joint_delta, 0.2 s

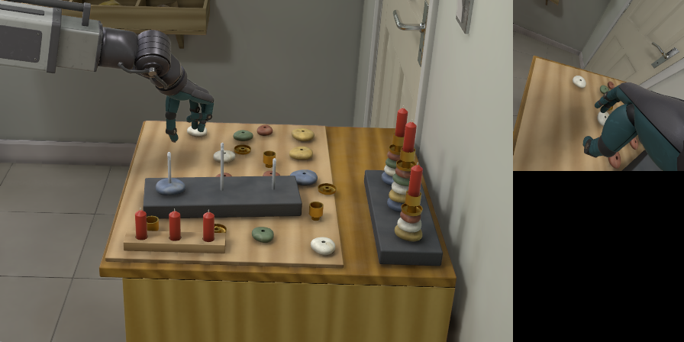R joints -4 79 52 29 -54 -53, 634 123 888, -2 -1 -100, 71 71 -2, 57, tips 15 12 122, 23 84 123, 6 83 123, -9 32 78, -18 32 69. Torso joints 692. Base. Camera 572 -1483 1667, 12 87 -48, 99 -12 3

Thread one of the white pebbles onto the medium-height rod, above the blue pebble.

R447492518482535550501t500500500i500500500m500500500r500500500l500501502 B500500500
